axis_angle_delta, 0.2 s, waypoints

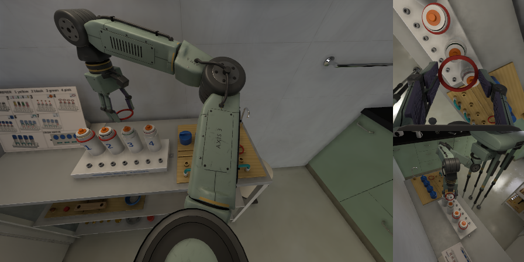R 657 233 256, -1 -1 -100, 86 -51 0, 66. Base. Head -5 45. Camera 237 -7 548, 71 -6 -71, -9 -100 0

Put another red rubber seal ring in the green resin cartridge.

position: 0.2 1.7 -0.8; rotation: 0.52 -0.66 0.55 0.8; gripper: 5.7
base: 0.0 0.0 0.0
